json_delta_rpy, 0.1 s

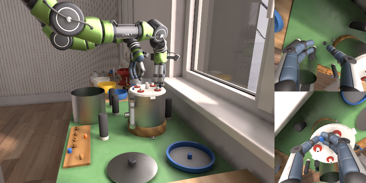R 727 3 219, 1 -7 -100, -56 -83 6, 4, tips 0 -10 146, 12 10 147, -12 12 146. L 657 210 203, 0 0 -100, 44 -90 1, 33, tips 0 25 146, 12 -25 146, -12 -25 147. Base. Camera 450 -850 452, 18 94 -29, 98 -19 -1

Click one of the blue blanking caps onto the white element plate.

{"right": {"position": {"x": 0.4, "y": -0.3, "z": -3.0}, "rotation": {"roll": -0.5, "pitch": -0.3, "yaw": 0.0}, "grip": 0.00, "thumb": {"thumb_x": 0.0, "thumb_y": 4.7, "thumb_z": -2.6}, "index": {"index_x": 0.0, "index_y": -3.6, "index_z": -1.7}, "middle": {"middle_x": 0.0, "middle_y": -3.2, "middle_z": -1.6}}}
